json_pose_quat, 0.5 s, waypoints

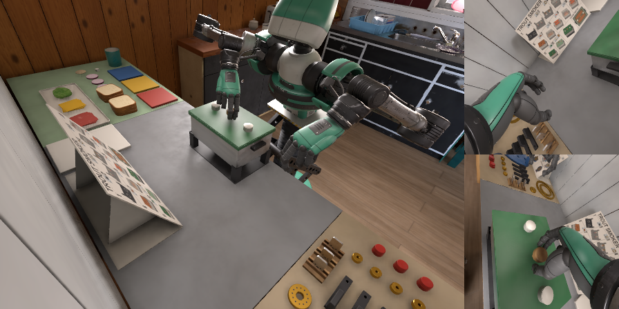R 458 72 197, 1 -1 -100, 52 85 -1, 42, tips 15 18 124, 24 75 125, 6 75 125, -10 41 64, -22 40 57. L 484 405 230, 0 0 -100, -97 26 0, 45, tips 15 -17 124, 24 -77 125, 6 -76 126, -10 -40 66, -21 -39 60. Base. Camera 905 668 638, -47 -60 -65, -82 57 7
{"right": {"position": [0.458, 0.072, 0.197], "rotation": [0.004, 0.272, 0.962, -0.005], "gripper": 0.042, "thumb": [0.015, 0.018, 0.124], "index": [0.024, 0.075, 0.125], "middle": [0.006, 0.075, 0.125], "ring": [-0.010, 0.041, 0.064], "little": [-0.022, 0.040, 0.057]}, "left": {"position": [0.484, 0.405, 0.230], "rotation": [0.001, -0.608, 0.794, 0.001], "gripper": 0.045, "thumb": [0.015, -0.017, 0.124], "index": [0.024, -0.077, 0.125], "middle": [0.006, -0.076, 0.126], "ring": [-0.010, -0.040, 0.066], "little": [-0.021, -0.039, 0.060]}, "base": [0.000, 0.000, 0.000]}

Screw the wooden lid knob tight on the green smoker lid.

{"right": {"position": [0.459, 0.071, 0.198], "rotation": [-0.001, -0.266, 0.964, -0.002], "gripper": 0.043, "ring": [-0.010, 0.041, 0.066], "little": [-0.021, 0.039, 0.059]}, "left": {"position": [0.485, 0.405, 0.231], "index": [0.024, -0.077, 0.126], "middle": [0.007, -0.076, 0.125], "little": [-0.021, -0.039, 0.059]}}
